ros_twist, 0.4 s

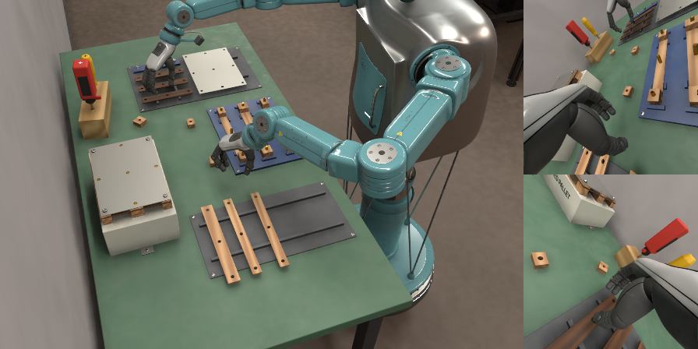R 693 -260 63, 0 0 -100, 86 51 0, 46, tips 15 16 125, 21 78 125, 4 78 126. L 541 143 64, 0 0 -100, -82 57 0, 45, tips 15 -17 124, 21 -77 125, 4 -77 125. Base. Camera 693 1120 1016, -16 -69 -70, -98 22 0

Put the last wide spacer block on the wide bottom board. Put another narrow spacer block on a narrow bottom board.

right_twist: {linear: {x: 0.000, y: 0.000, z: 0.000}, angular: {x: 0.00, y: 0.00, z: 0.00}}
right_gripper: {position: 0.046}
right_thumb: {thumb_x: 0.000, thumb_y: 0.000, thumb_z: 0.000}
right_index: {index_x: 0.000, index_y: 0.000, index_z: 0.000}
right_middle: {middle_x: 0.000, middle_y: 0.000, middle_z: 0.000}
left_twist: {linear: {x: 0.000, y: 0.000, z: 0.000}, angular: {x: 0.00, y: 0.00, z: 0.00}}
left_gripper: {position: 0.045}
left_thumb: {thumb_x: 0.000, thumb_y: 0.000, thumb_z: 0.000}
left_index: {index_x: 0.000, index_y: 0.000, index_z: 0.000}
left_middle: {middle_x: 0.000, middle_y: 0.000, middle_z: 0.000}
cmd_vel: {linear: {x: 0.063, y: -0.184}, angular: {z: 0.491}}
